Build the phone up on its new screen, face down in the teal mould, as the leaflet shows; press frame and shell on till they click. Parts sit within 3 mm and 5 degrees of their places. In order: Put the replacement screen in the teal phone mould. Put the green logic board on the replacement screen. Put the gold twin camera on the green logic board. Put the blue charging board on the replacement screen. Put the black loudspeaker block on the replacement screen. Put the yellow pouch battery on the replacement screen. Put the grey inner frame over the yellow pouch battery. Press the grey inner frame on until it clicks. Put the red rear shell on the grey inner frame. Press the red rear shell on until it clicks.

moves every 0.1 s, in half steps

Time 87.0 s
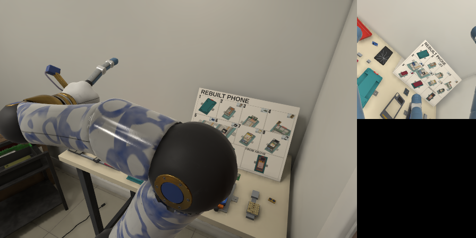C530 R452559393531516594593475474142t500418647i571541647m429541647e505539297

hold
R496498503
R488492511503496504500
R472480524507490507500e483494495
R455466540514484509500e468488492
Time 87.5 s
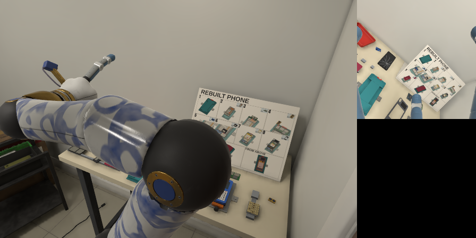C530 R448556397526513596595479477142t500418647i571541647m429541647e503539297

R436454556517478513500e456484494
R420448569519470515500e447480498
R408446579519464513500e437480502
R399450587514458511500e431480512
R398462594508454509500e431482520
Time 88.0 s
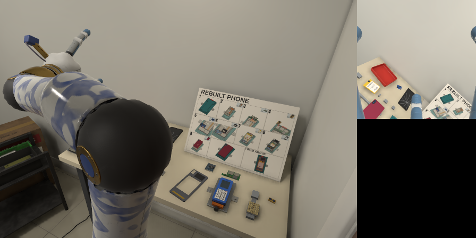C530 R424542417498501600600492503142t500418647i571541647m429541647e487533299

R405480596501450506500e431484532
R419504596492452500500e435488541
R437530596481454496500e439492553
R463556591470460494500e447494562
R491576579462466491500
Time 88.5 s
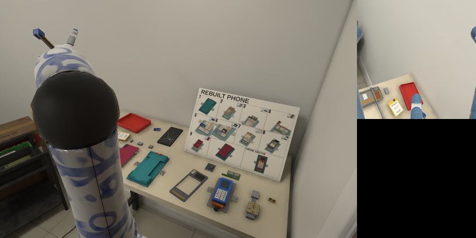C530 R407550441462517591592495540142t500418647i571541647m429541647e470530311

R516586568457474490500
R535590554455482489500
R551590543455488489500
R559578529460494492500
R555564520466498492500
